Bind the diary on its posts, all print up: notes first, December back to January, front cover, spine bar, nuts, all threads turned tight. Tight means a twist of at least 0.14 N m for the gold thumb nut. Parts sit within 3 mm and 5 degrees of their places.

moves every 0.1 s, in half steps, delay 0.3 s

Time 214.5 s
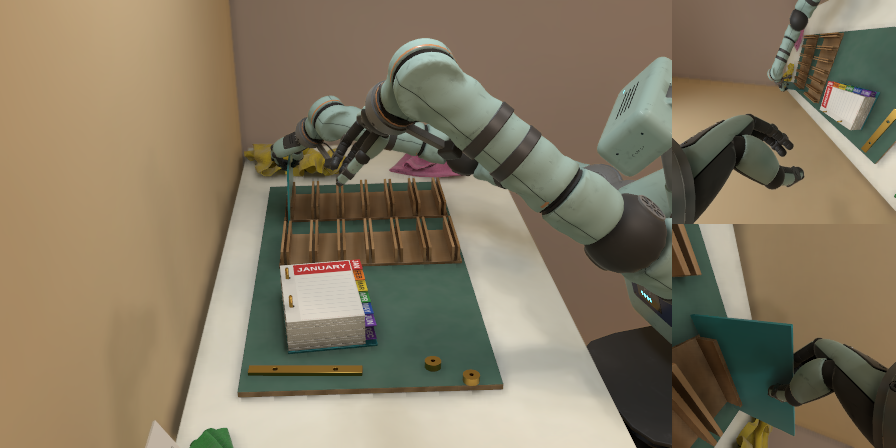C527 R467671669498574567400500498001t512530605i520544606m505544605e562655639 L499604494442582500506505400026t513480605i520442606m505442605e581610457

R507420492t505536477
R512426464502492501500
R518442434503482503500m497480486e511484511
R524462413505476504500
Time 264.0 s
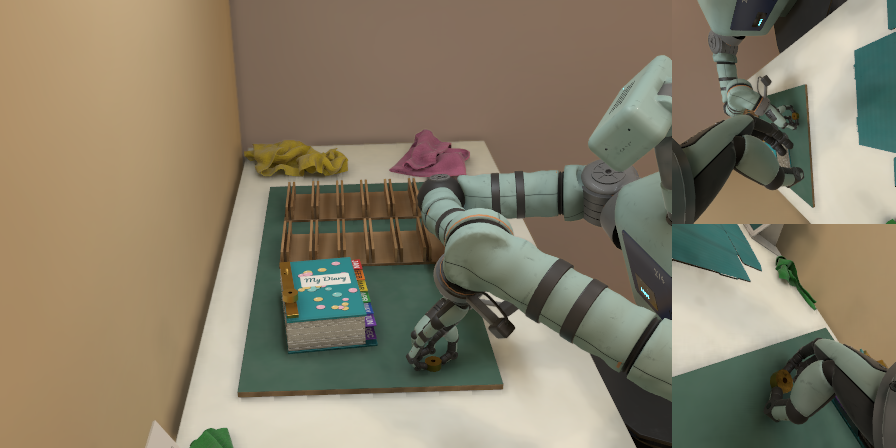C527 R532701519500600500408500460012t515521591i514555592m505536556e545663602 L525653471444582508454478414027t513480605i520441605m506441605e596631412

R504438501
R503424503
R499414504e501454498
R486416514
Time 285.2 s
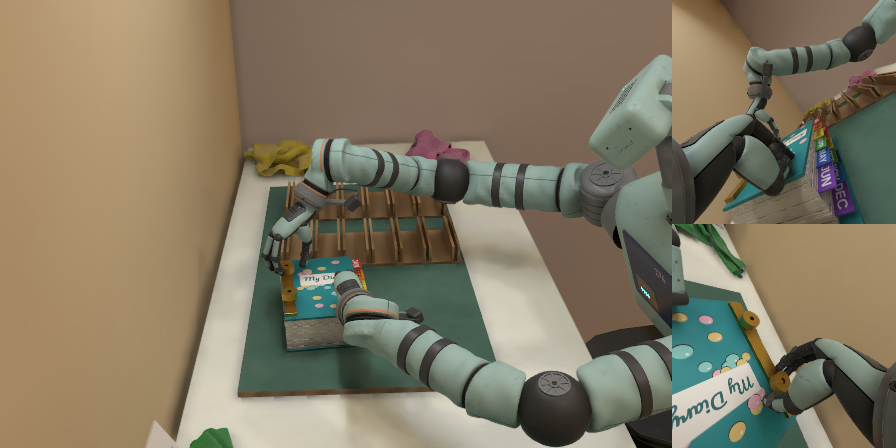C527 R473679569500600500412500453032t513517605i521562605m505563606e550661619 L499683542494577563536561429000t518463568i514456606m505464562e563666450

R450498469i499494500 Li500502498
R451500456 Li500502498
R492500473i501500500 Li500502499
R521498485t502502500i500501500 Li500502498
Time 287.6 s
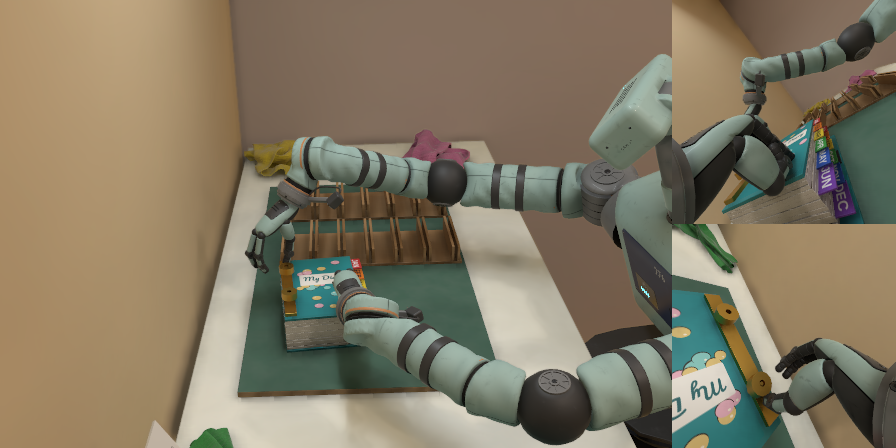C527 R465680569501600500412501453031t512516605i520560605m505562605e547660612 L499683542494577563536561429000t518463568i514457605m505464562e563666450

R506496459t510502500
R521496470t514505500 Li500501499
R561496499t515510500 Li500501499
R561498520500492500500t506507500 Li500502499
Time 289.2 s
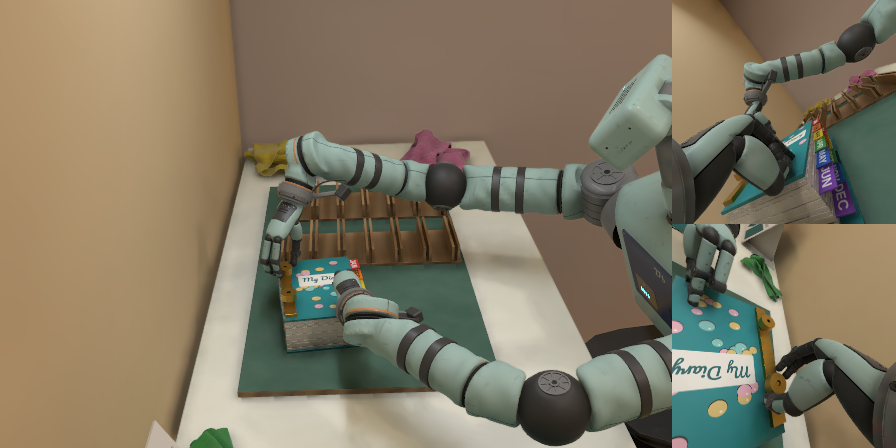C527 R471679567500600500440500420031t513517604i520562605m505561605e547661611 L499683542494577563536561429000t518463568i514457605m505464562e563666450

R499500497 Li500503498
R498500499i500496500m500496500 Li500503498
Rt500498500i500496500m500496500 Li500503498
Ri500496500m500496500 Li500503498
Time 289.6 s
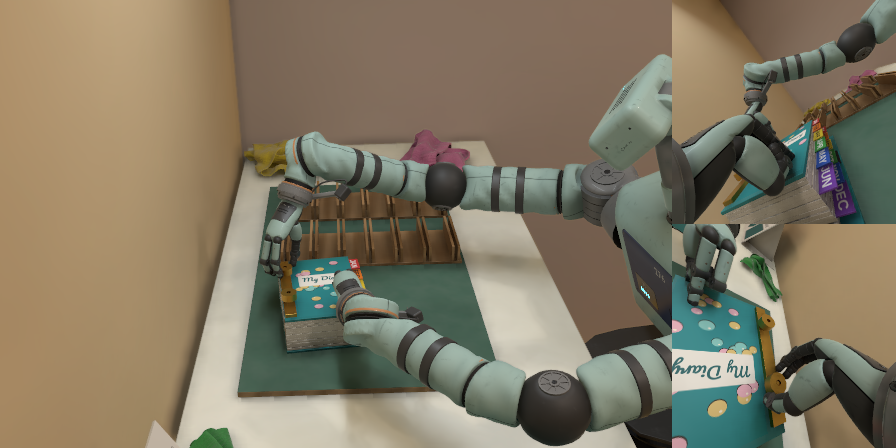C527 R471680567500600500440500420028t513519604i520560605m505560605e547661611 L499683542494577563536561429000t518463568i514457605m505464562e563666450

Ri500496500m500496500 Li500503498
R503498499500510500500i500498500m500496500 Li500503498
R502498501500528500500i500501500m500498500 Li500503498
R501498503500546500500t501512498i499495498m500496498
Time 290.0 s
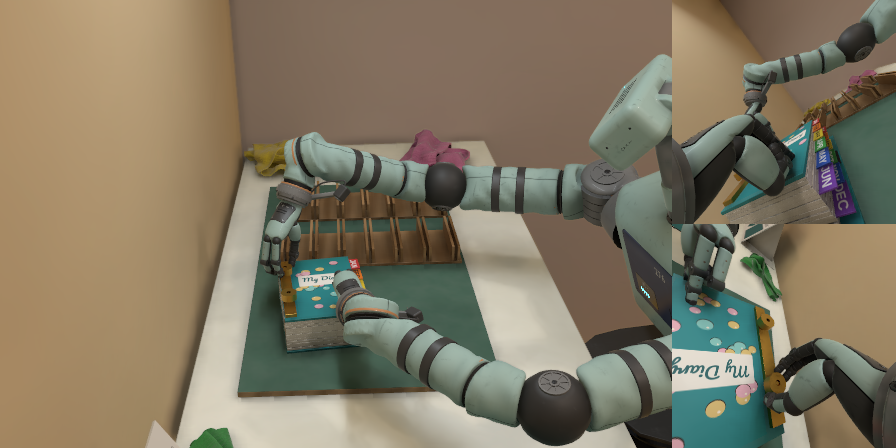C527 R470680567500600500440500420024t513518604i520555605m505555605e547661610 L499683542494577563536561429000t518463568i514457605m505464562e563666450

R502498501500558500500t502524493i498489496m500490495
R502498501500564500500t503531488i497484494m499486493
R502498501500566500500m499486493
R500498500500566500500t506523492i498488496m499487494
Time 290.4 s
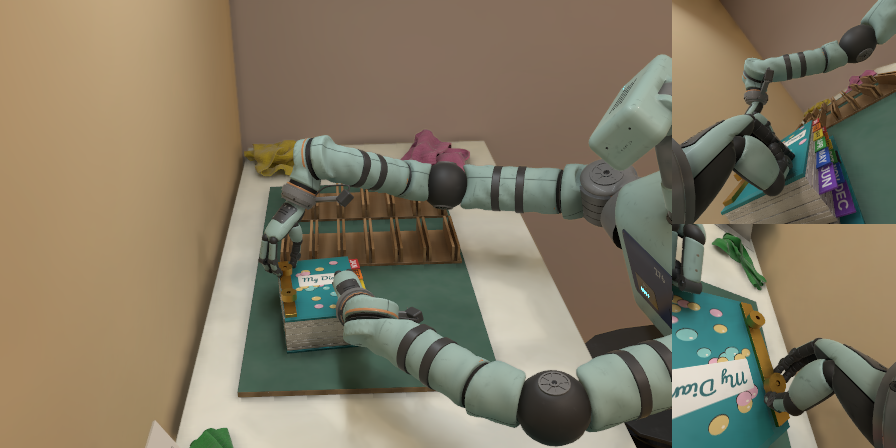C527 R470680567500600500422500438020t512521604i520554605m505553605e548662613 L499683542494577563536561429000t518463568i514457605m505464562e563666450

R500498500500566500500t507520494i499489497m500489496
R500498500500566500500t508522493i499488497
R502498501500566500500t509526491i498487496m500487495
R502498501500568500500t509529488i497486494m500486493
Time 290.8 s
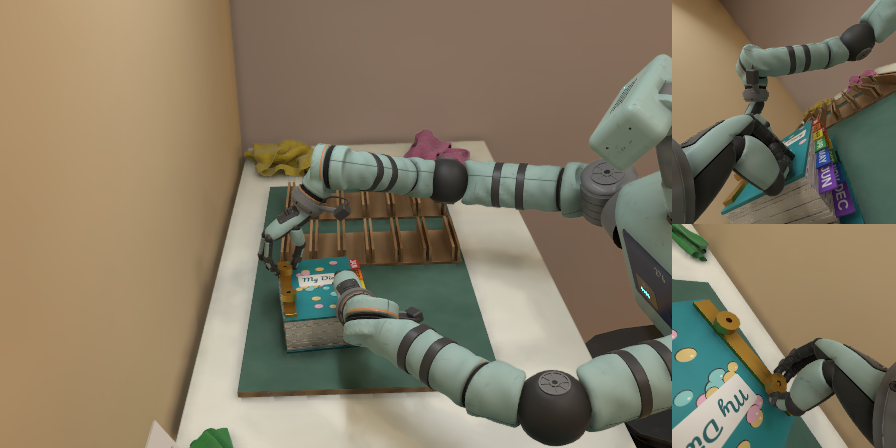C527 R470680567500600500402500483018t508522603i520553604m504553604e549660616 L499683542494577563536561429000t518463568i514457605m505464562e563666450

R500498500500568500500t510530488i497485494m500485493
R500498500500562500500
R500498500500554500500t511530487
R502498501500538500500
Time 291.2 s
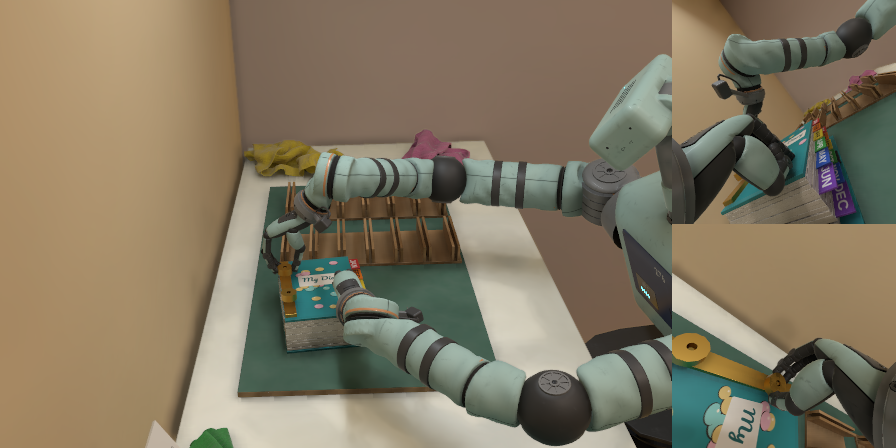C527 R471680568500600500405500532017t508522603i521552605m504552605e547657610 L499683542494577563536561429000t518463568i514457605m505464562e563666450

R503498499500518500500t515531487
hold
R502498501
Rt517531487i496486494m499485492
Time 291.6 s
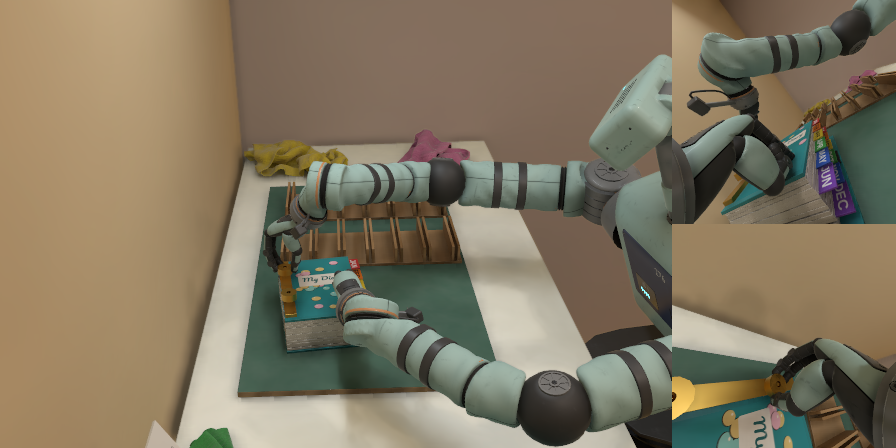C527 R470680568500600500421500562016t505523603i522551605m505552605e545654601 L499683542494577563536561429000t518463568i514457605m505464562e563666450

hold
hold
Rt509517496i498492498m501493497
Rt499500500i500499500m501501501
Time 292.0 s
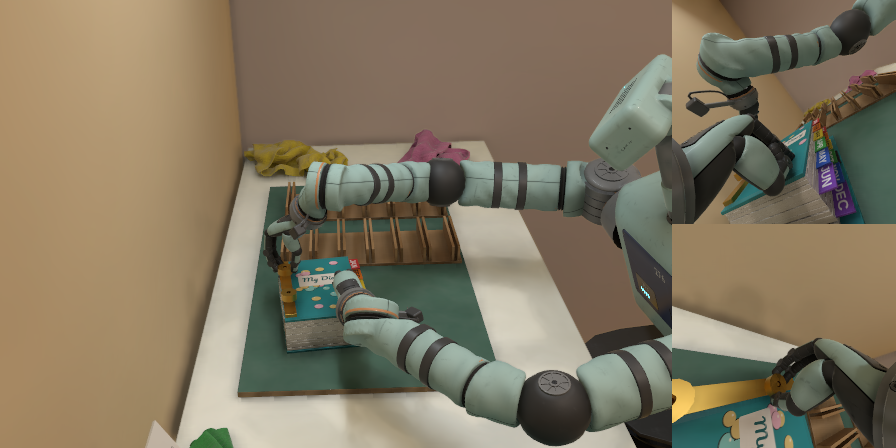C527 R470680567500600500422500562016t506522603i521551605m504552605e545654601 L499683542494577563536561429000t518463568i514457605m505464562e563666450

Rt499499500i500501500m501502501
Rt499499499m501502500
Rt500499500i500502500m500502500
Rt501498500i500503500m500503500
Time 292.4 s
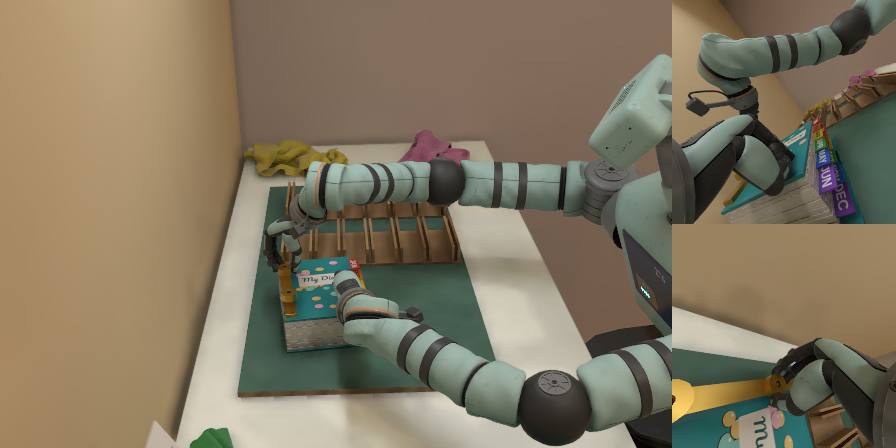C527 R470680568500600500422500562019t505521604i522552605m504553605e545654601 L499683542494577563536561429000t518463568i514457605m505464562e563666450

Rt504495501i500508500m500507500
Rt506497501i499507500m501506500
Rt505499501
Rt504501500i499502500m501502500
Ri499501500
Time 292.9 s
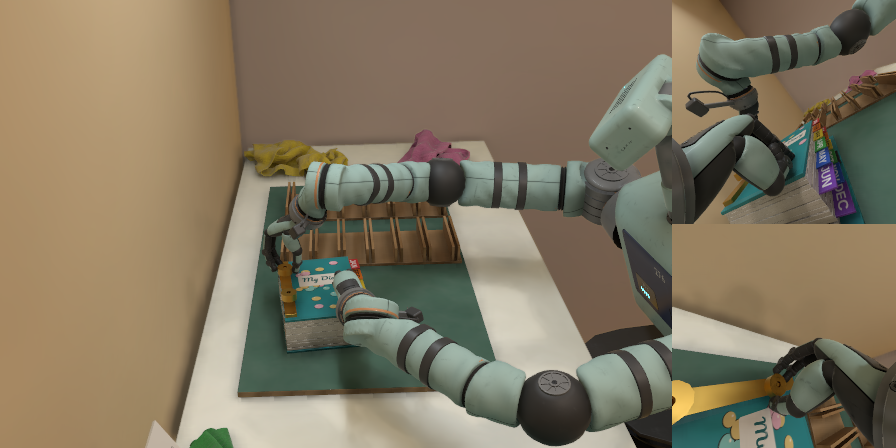C527 R470680568500600500422500563026t506518604i522556605m504557605e545654600 L499683542494577563536561429000t518463568i514457605m505464562e563666450

hold
Rt501500500
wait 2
R502490501500494500500
R503482499500488500500
R503474499500480500500
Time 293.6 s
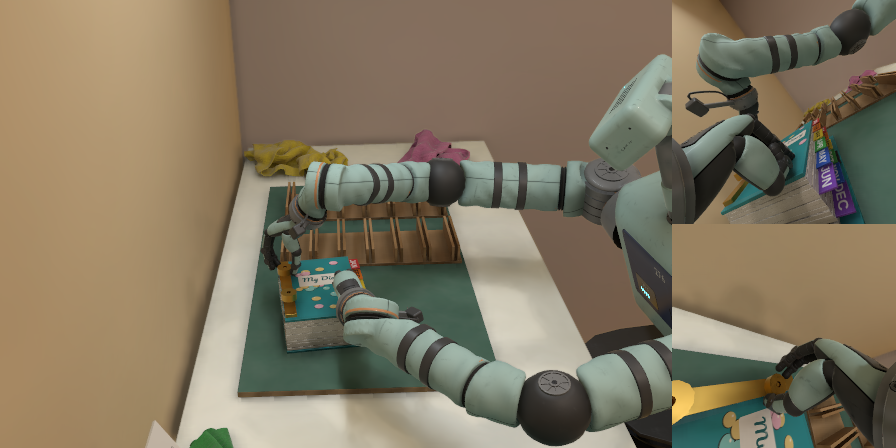C527 R470680568500600500422500563031t512517604i520561605m505561605e545654600 L499683542494577563536561429000t518463568i514457605m505464562e563666450

R503468497500472500500
R504474484498466499500e504490512
R505486472498464499500 Li501503498
R505494467500462500500
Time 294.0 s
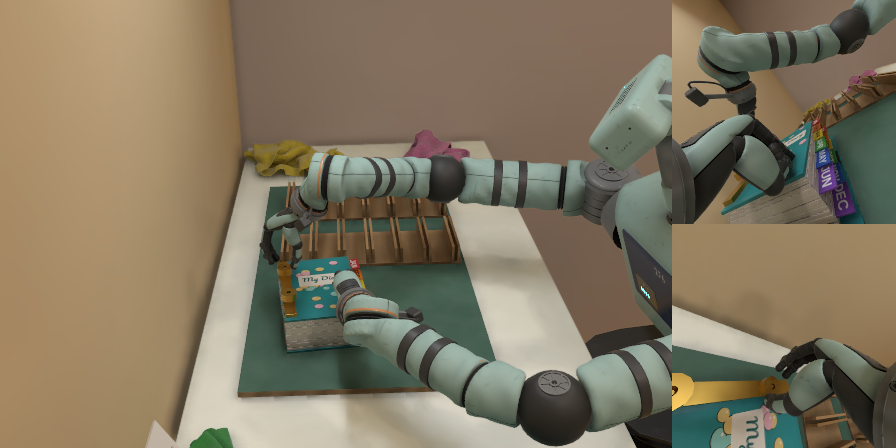C527 R471676567500600500415500553031t512517604i520561605m505561605e545653602 L499683542494577563536561429000t518463568i514457605m505464562e563666450

R505498465500462500500
R507498466500462500500 Li500503498
R508498464500462500500 Li500503498
R506498464498464499500 Li500503498
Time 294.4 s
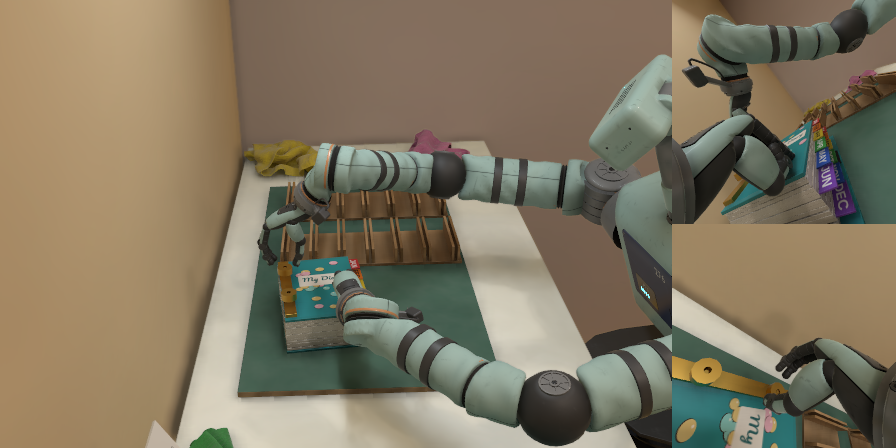C527 R471673561500600500404500527031t512517604i520561605m505561605e545652605 L499683542494577563536561429000t518463568i514457605m505464562e563666450

R506498464498464499500
R505498465499464502500
R505498465499464502500
R505498465500464500500
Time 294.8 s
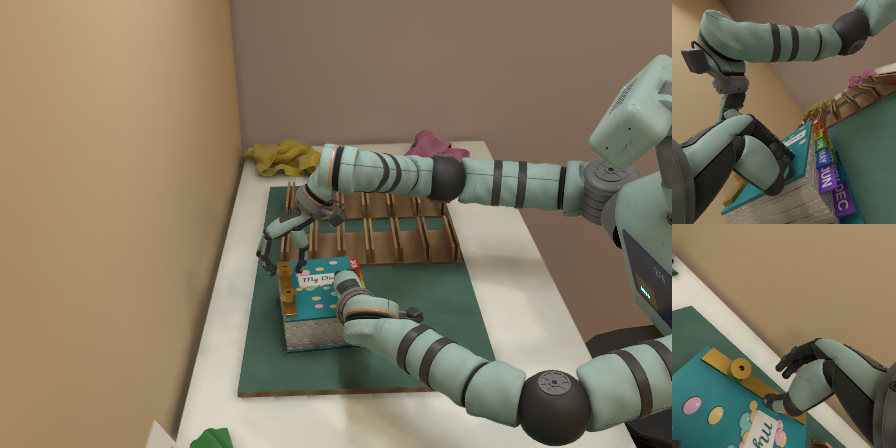C527 R473673552500600500400500496031t513517604i520561605m505561605e545654604 L499683542494577563536561429000t518463568i514457605m505464562e563666450

R506498468498464499500
R505504476498470499500
R503514486500478500500
R502518494500486500500
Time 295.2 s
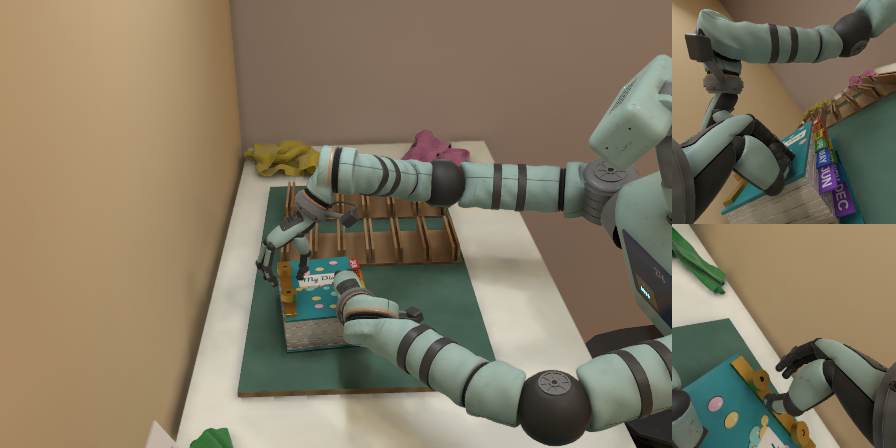C527 R474673546500600500404500472031t513517604i520561605m505561605e545656602 L499683542494577563536561429000t518463568i514457605m505464562e563666450

R500518500500490500500
R502518501500490500500
R502514501500492500500
R502508501500496500500
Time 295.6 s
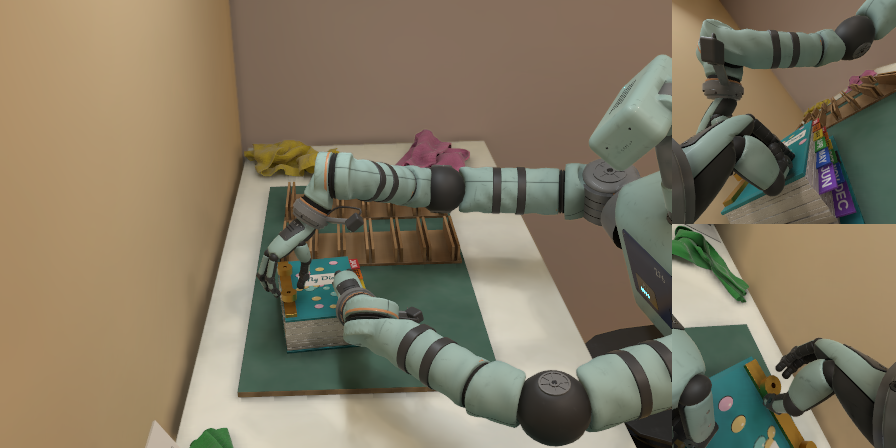C527 R474676543500600500410500457031t513517604i520561605m505561605e545658601 L499683542494577563536561429000t518463568i514457605m505464562e563666450

hold
hold
hold
R508498507500494500500
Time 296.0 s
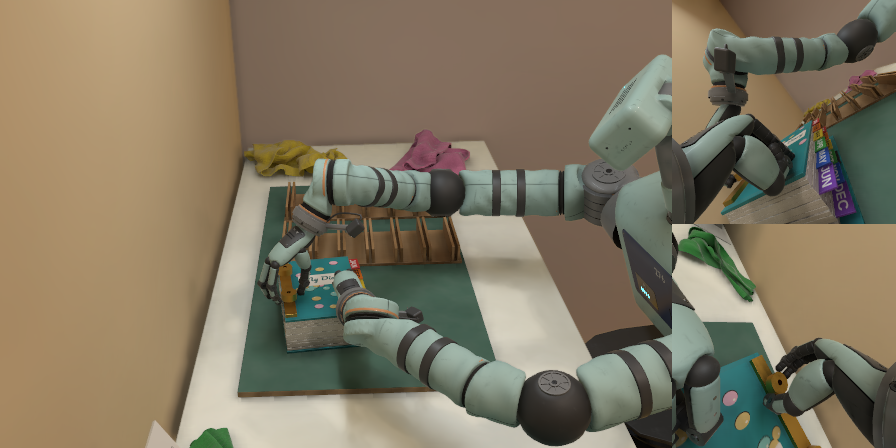C527 R474679543500600500412500453031t513517604i520561605m505561605e545660602 L499683542494577563536561429000t518463568i514457605m505464562e563666450

R514500514500486500500
R506500524500484500500
R494500532500486500500
R495500533500486500500i499495500
R498498521500486500500i499493500
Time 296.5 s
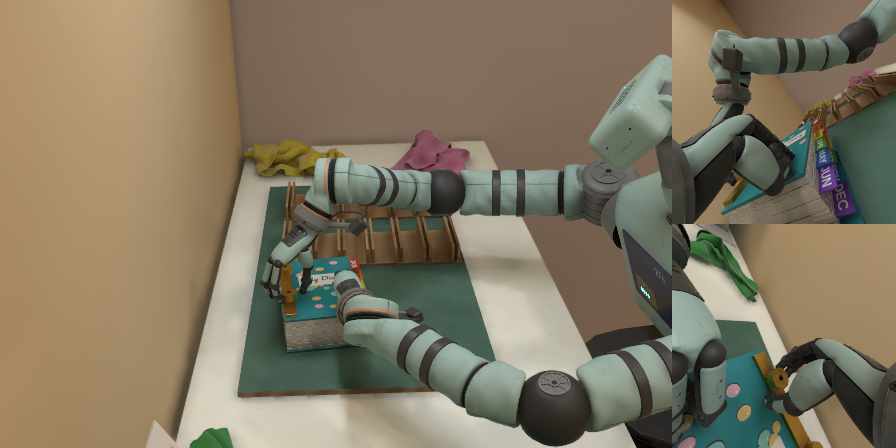C527 R475679544500600500414500448033t513517604i520563605m505562605e545661604 L499683542494577563536561429000t518463568i514457605m505464562e563666450

R473498481501490498500i499492499
R450498447i500493499
R474500457i500499500
R512498486i500502500
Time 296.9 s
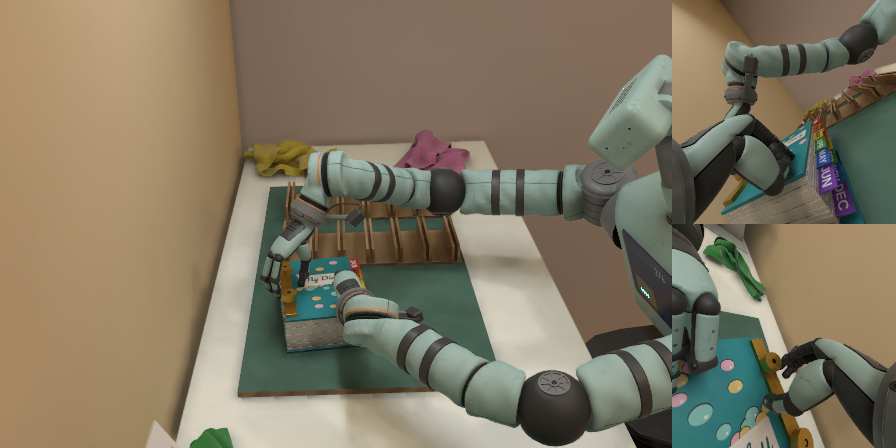C527 R473679550500600500421500439032t512517604i520563606m505562605e545661603 L499683542494577563536561429000t518463568i514457605m505464562e563666450

R530496490
R528498479t504501500
R515498467t505503500
R511498468 Li500502499
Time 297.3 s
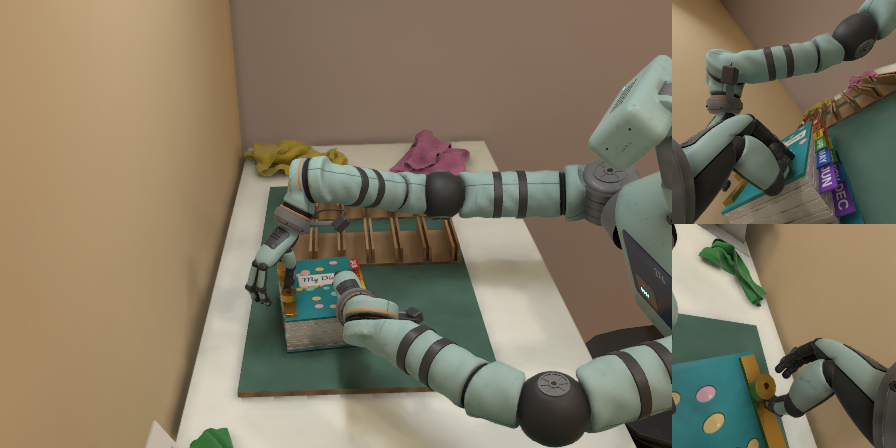C527 R470679543500600500421500438032t509516604i520560605m505562605e544660598 L499683542494577563536561429000t518463568i514457605m505464562e563666450

R538498498t504508500
R563498530t502508500
R538498528t499502500
R496498511t498499500
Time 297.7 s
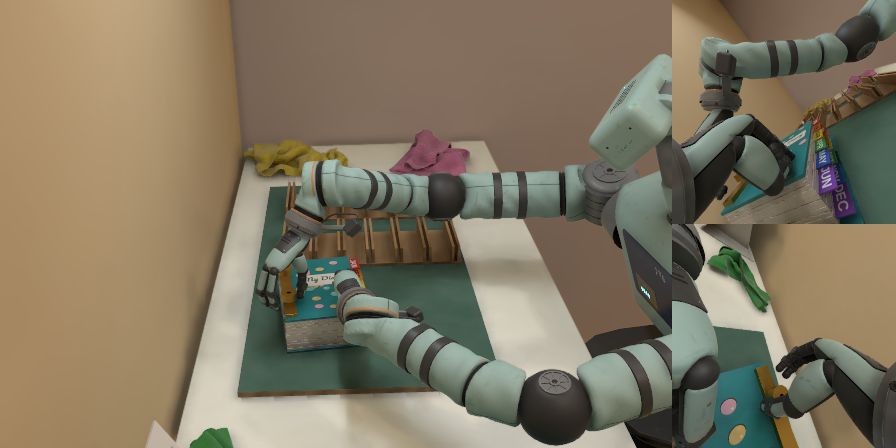C527 R473679538500600500421500438036t513513605i520561605m505562605e544660597 L499683542494577563536561429000t518463568i514457605m505464562e563666450

R474500511m499496499
R469500524m499495499
R473498534m499494499 Li501504498
R482498538m499493498 Li501504498
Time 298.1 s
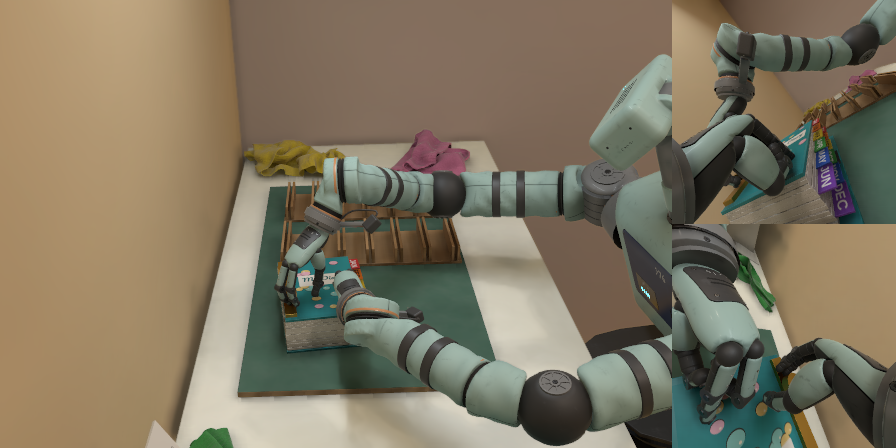C527 R480679542500600500422500438031t514519604i520561605m506565606e546663605 L499683542494577563536561429000t518463568i514457605m505464562e563666450

R495498535i500496500m499494499 Li501504498
R500498522i500493500m499500500
R474498483i500492500m500502501 Li500503498
R452498448i500492500 Li500503498
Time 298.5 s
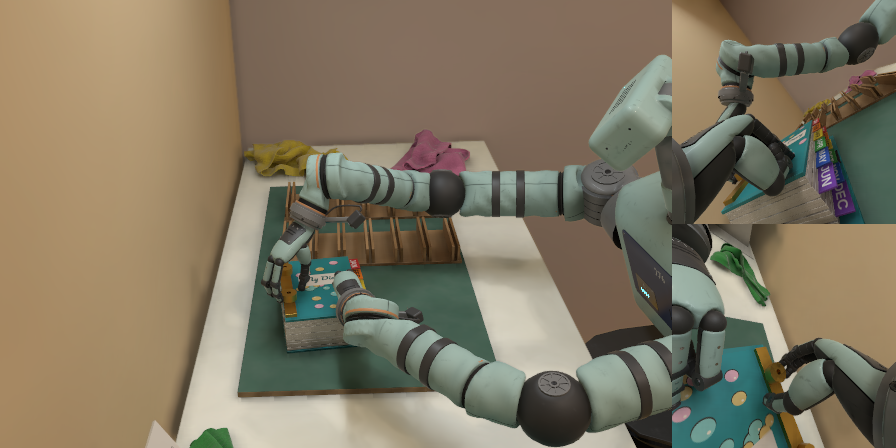C527 R474679547500600500422500438033t513518604i520567605m505561605e546662605 L499683542494577563536561429000t518463568i514457605m505464562e563666450

R474500457i500498500 Li500503498
R510498485i500501500 Li500503498
R528498490 Li500503498
R530498480t504501500i500502500 Li500503498
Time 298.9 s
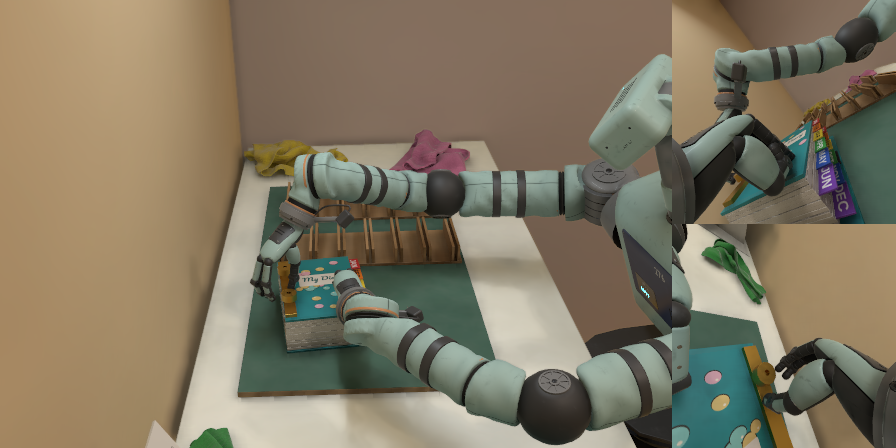C527 R469679545501600500421500438030t513517604i520560606m505561605e544659597 L499683542494577563536561429000t518463568i514458605m505464562e563666450

R517498468t505503500
R511498468t506505500 Li500502499
R536498497t504508500
R562498529t502507500
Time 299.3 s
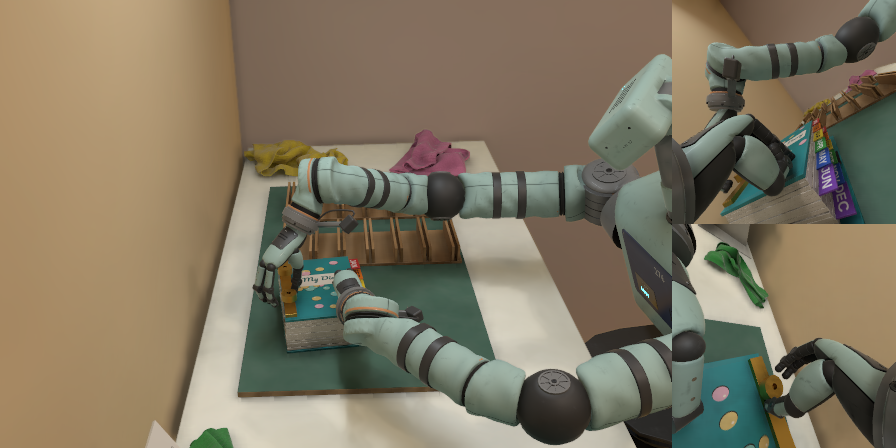C527 R473679541500600500421500438036t510512605i520561606m505561605e544661598 L499683542494577563536561429000t518463568i514458605m505464562e563666450

R540498529t499502500 Li500503498
R497498512t498499500 Li500503498
R471500512 Li500503498
R467500523m499496499
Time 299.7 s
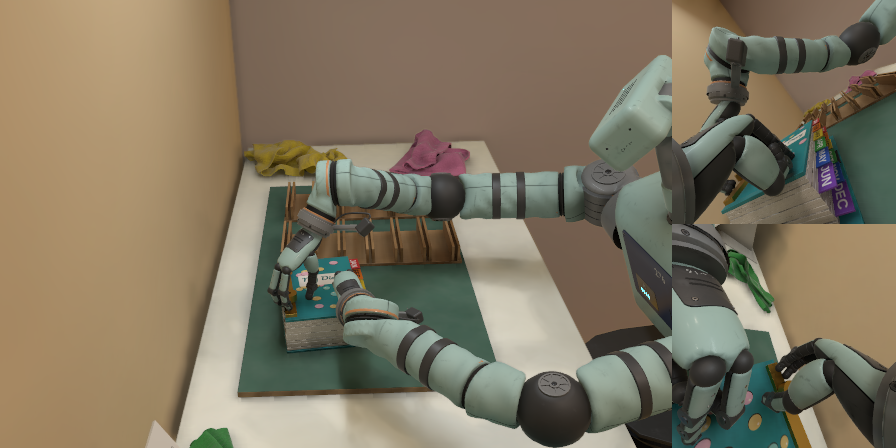C527 R480679541500600500421500438030t515518605i520561606m505562606e546663604 L499683542494577563536561429000t518463568i514457605m505464562e563666450

R475500535m499494499
R485498537m499493498 Li501504498
R495498535 Li501504498
R497500523i499492499m500499500
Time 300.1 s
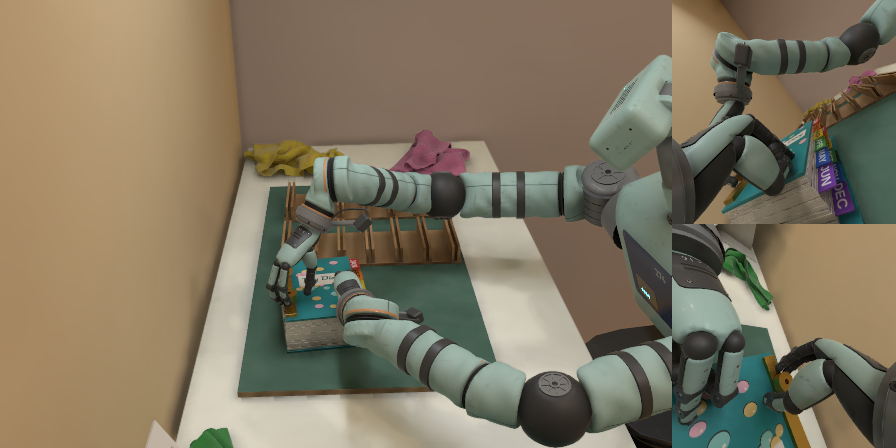C527 R477679544500600500422500438033t513518605i520562606m506566606e545662604 L499683542494577563536561429000t518463568i514456605m505464562e563666450

R473498482i499491499m500502501 Li500503498
R452498448500500500500i499492499 Li500503498
R476500458i500498500 Li500503498
R512500486i500501500 Li500503498
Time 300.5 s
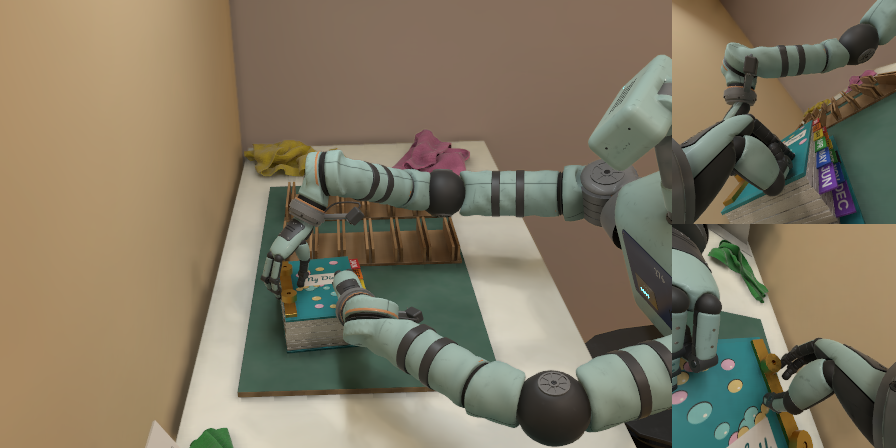C527 R474679550500600500421500438032t513518605i520566606m505559605e546662606 L499683542494577563536561429000t518463568i514457605m505464562e563666450

R528498490i500502500 Li500503498
R528498479i500502500 Li500503498
R515498467t506503500
R511498468 Li500502499
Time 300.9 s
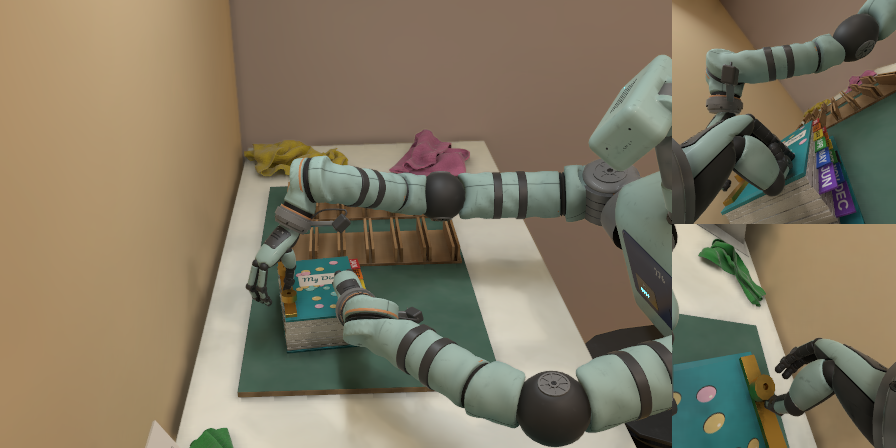C527 R469680543500600500421500438031t509517605i520559605m505561605e544660597 L499683542494577563536561429000t518463568i514457605m505464562e563666450

R538498498t504508499
R563498530t502507499e515516571
R538500528t499501500 Li500503498
R496500511t498499500 Li500503498
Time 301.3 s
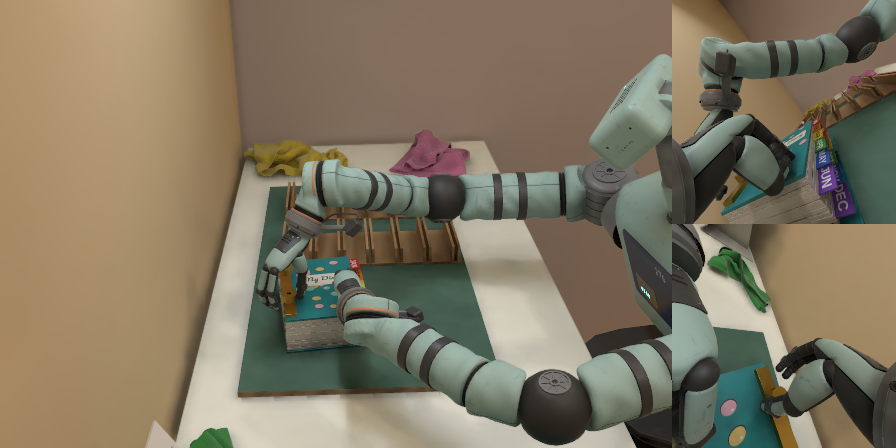C527 R474679538500600500421500438035t514513605i520561605m505561605e544661597 L499683542494577563536561429000t518463568i514457605m505464562e563666450

R471500512 Li500503498
R469500524m499496499
R475500535m499494498
R482498538
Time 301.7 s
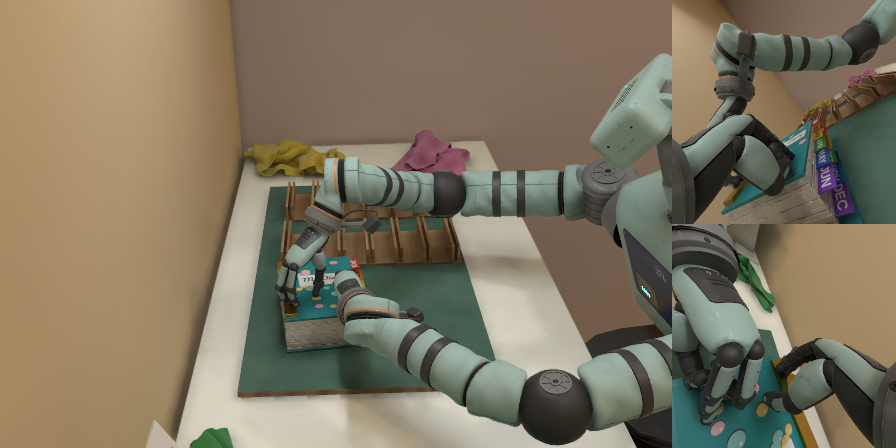C527 R480679541500600500422500438032t514518604i520561605m506565606e546663605 L499683542494577563536561429000t518463568i514457605m505464562e563666450

R495498535m500495499
R498498521i499493499m500500501
R473498482i500492499
R452498448i500492499m500502500 Li500503498
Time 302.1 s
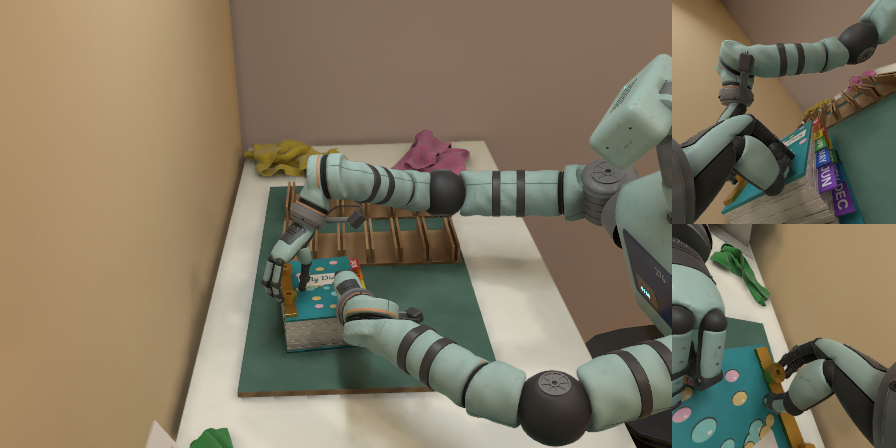C527 R474679547500600500422500438033t513518604i520567606m505561605e546662605 L499683542494577563536561429000t518463568i514457605m505464562e563666450

R476500458i500498500 Li500503498
R512498486i500501501m500501500 Li500503498
R528498490 Li500503498
R528498479t505502500i500502500
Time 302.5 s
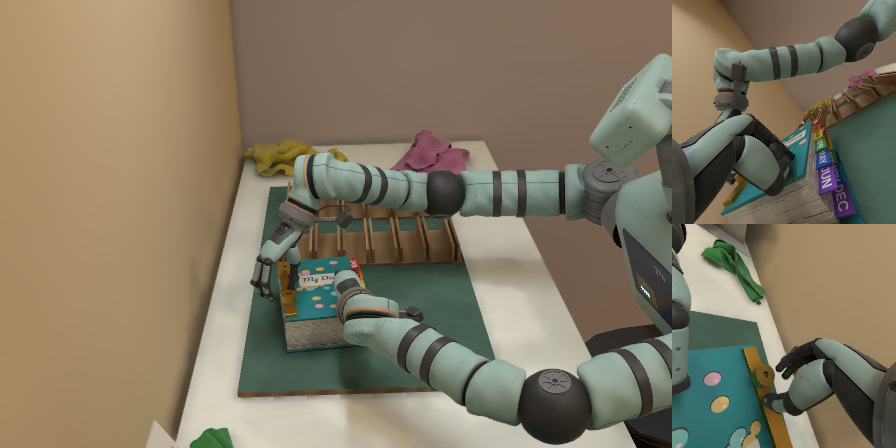C527 R469679545501600500421500438030t513518604i520560605m505560605e544659597 L499683542494577563536561429000t518463568i514458605m505464562e563666450

R517498468
R510498470t506506500 Li500502499
R536498497t504509500
R562498527
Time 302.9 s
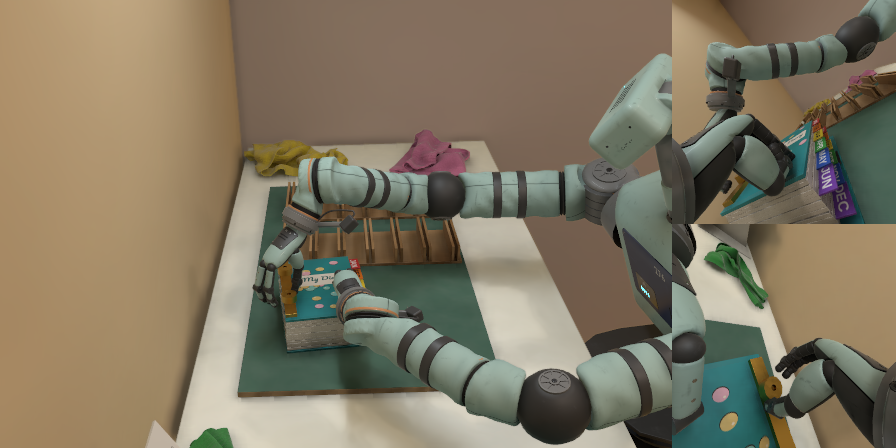C527 R472679542500600500421500438036t509513604i520561606m505562605e544660598 L499683542494577563536561429000t518463568i514458605m505464562e563666450

R540498529t499501500
R496498511t498499500
R465500505t498498500 Li500503498
R458500509m499496499
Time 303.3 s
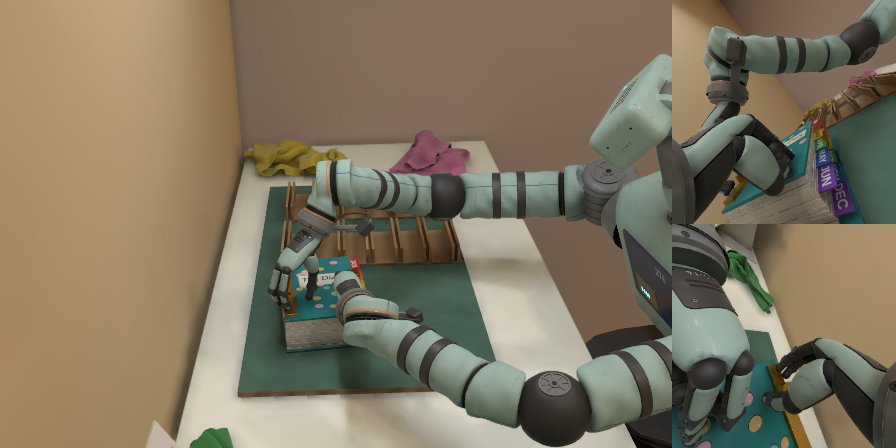C527 R480679540500600500421500438030t515519605i520562605m505562605e546663604 L499683542494577563536561429000t518463568i514457605m505464562e563666450

R473500508t499499500
Rm500499500
hold
R500498500m500501500
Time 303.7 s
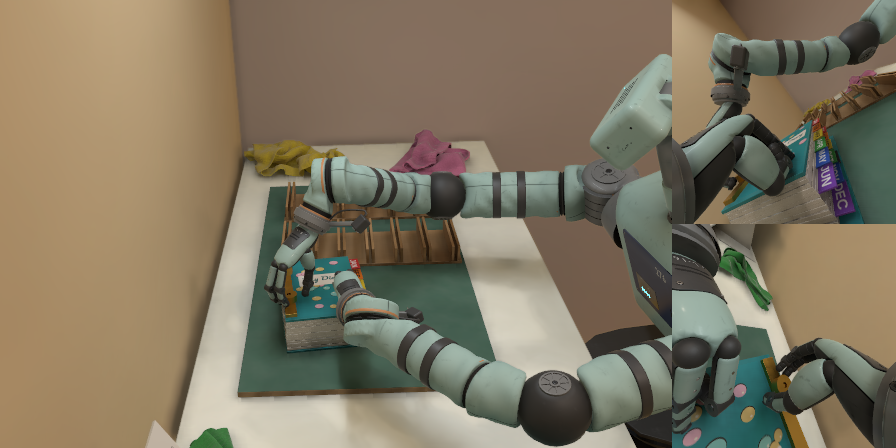C527 R475679542500600500422500438031t514518605i520562605m505562605e545662602 L499683542494577563536561429000t518463568i514457605m505464562e563666450

hold
hold
R508498507
R511498515500502500500
R503498525500504500500
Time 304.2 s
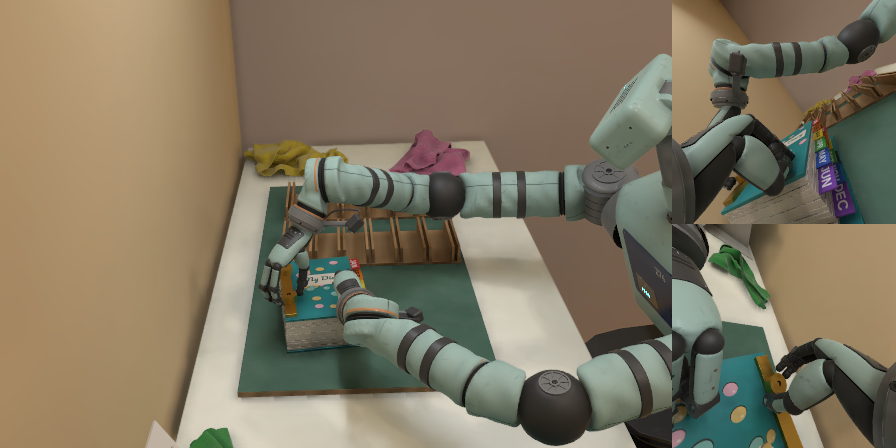C527 R474680543500600500421500438031t513518605i520562605m505561605e545662601 L499683542494577563536561429000t518463568i514457605m505464562e563666450

R494498532500504500500i500499500
R498498532
R500498522500502500500i500493500
R474498483500502500500
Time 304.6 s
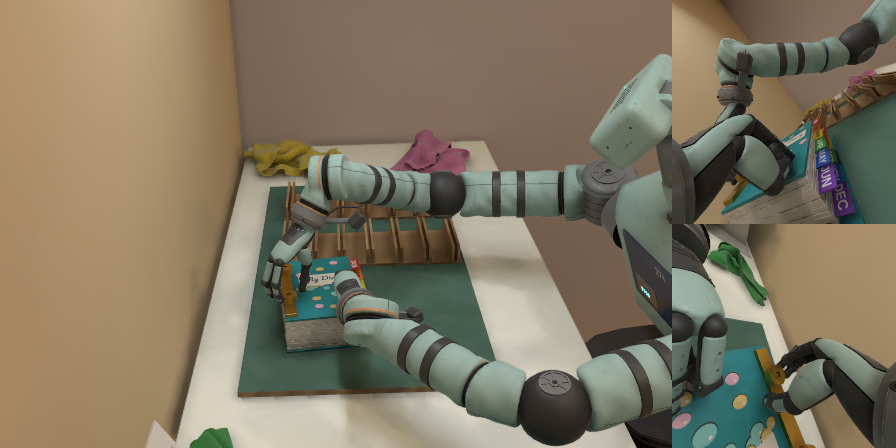C527 R475679547500600500420500440034t513518605i520566605m505562605e546662604 L499683542494577563536561429000t518463568i514457605m505464562e563666450

R451498450i500493499
R475500460i500499500
R512500486i500501500
R528498490i500502500
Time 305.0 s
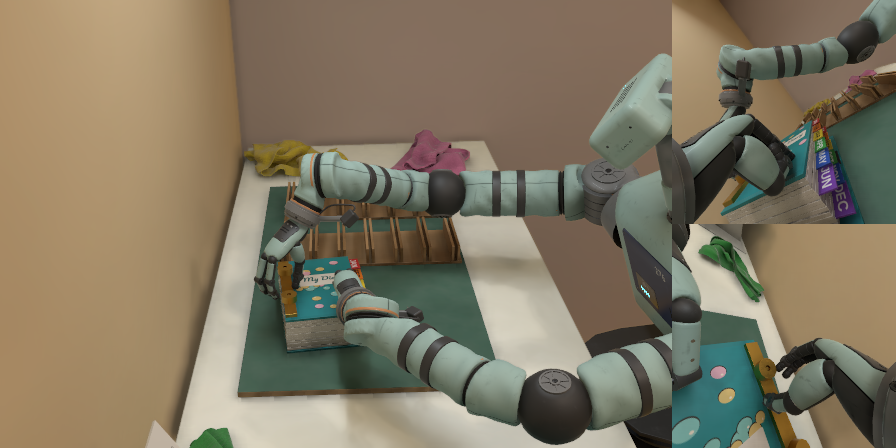C527 R470679547500600499419500441031t513517605i520560606m505562605e545661603 L499683542494577563536561429000t518463568i514458605m505464562e563666450

R526498478t504501500
R515498467t505502500 Li500502499
R509498467t506505500 Li500502499
R536498495t504508499 Li500502499
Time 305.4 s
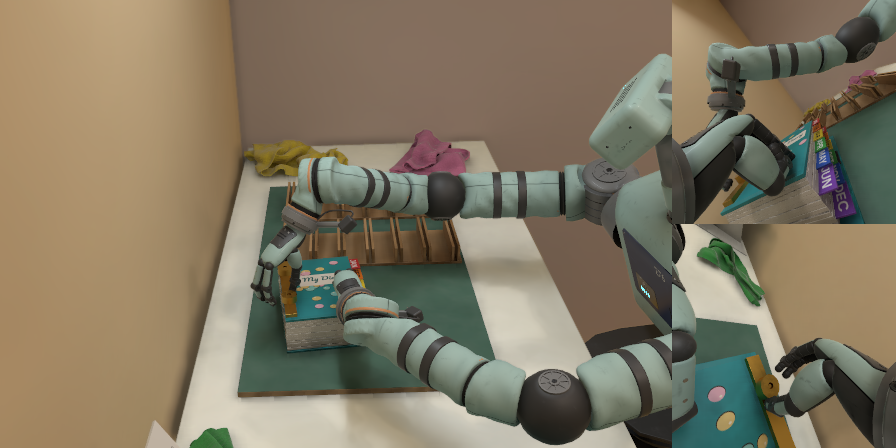C527 R472679543500600500419500441034t509514605i520561605m505562605e545661599 L499683542494577563536561429000t518463568i514458605m505464562e563666450

R563498525t502508499
R539498526t499502500
R496498511t498499500
R473500513m499496499
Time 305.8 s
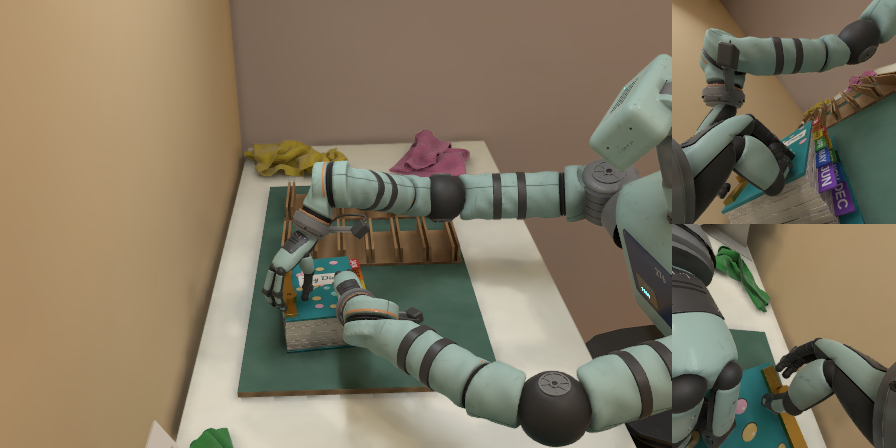C527 R478679539499600500419500441031t515517604i520561605m505562605e545662600 L499683542494577563536561429000t518463568i514457605m505464562e563666450

R469500524m499495499
R475500535 Li501503498
R484498539m499494499 Li501503498
R494498536m499496499 Li501503498
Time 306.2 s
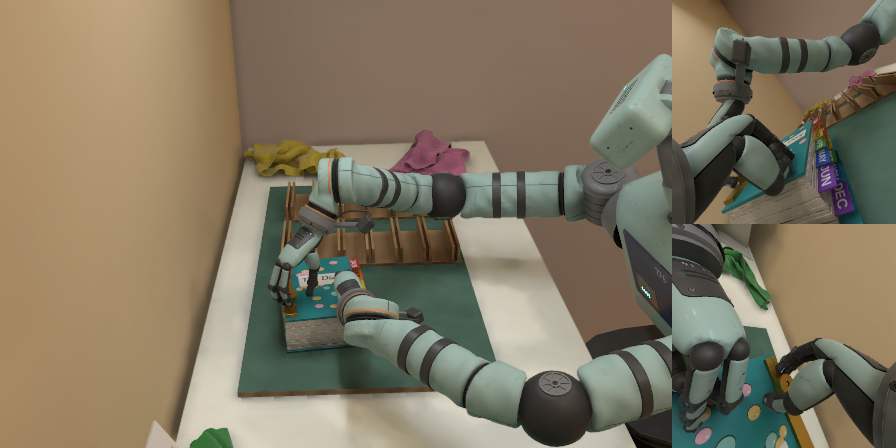C527 R477679543500600500420500440033t513518604i520561605m506565606e546663604 L499683542494577563536561429000t518463568i514456605m505464562e563666450

R497498523m499500500 Li500503498
R474498485i498492499m500502500 Li500503498
R452498453500498500500i498492499 Li500503498
R474500457500484500500i500498500
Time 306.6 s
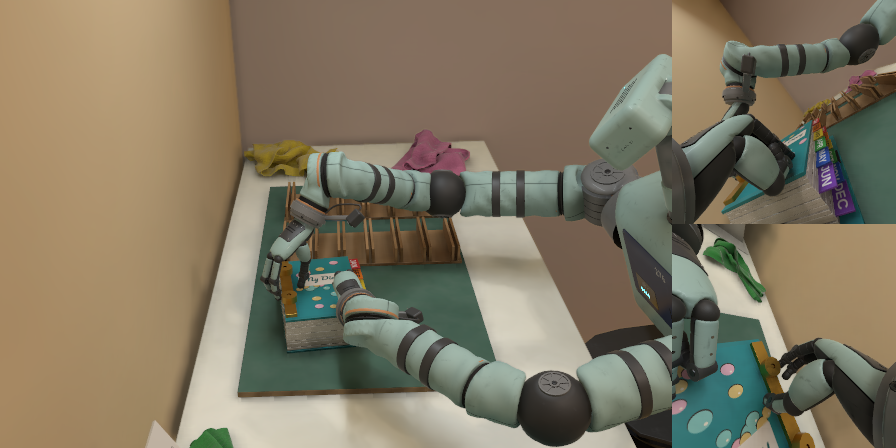C527 R474679549500600500419500441033t513517604i521567606m505559605e546663606 L499683542494577563536561429000t518463568i514457605m505464562e563666450

R511500483502470501500i501501500 Li500502498
R531498497499464502500 Li500503498
R534498501500462500500 Li500503498
R522498498500462500500t504501501 Li500502498
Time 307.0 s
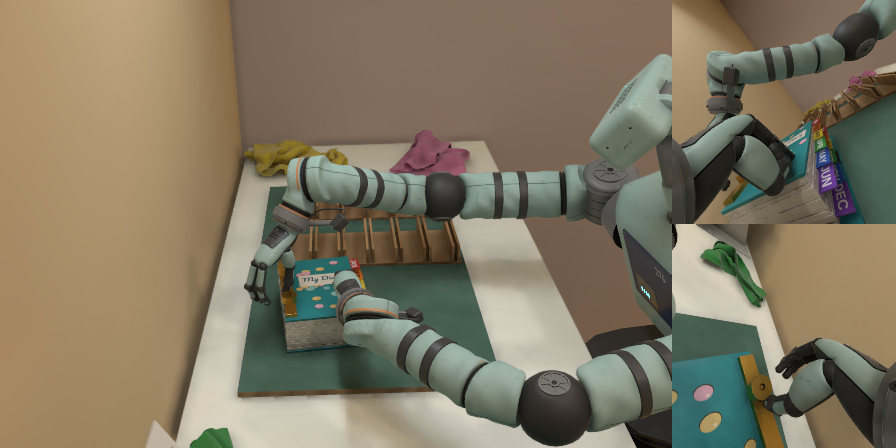C527 R469680543500600500425500434032t510516604i520560605m505561605e544659596 L499683542494577563536561429000t518463568i514457605m505464562e563666450

R509498499500464500500t502501500 Li500502498
R503498499500478500500
Rt499500500
R502498501
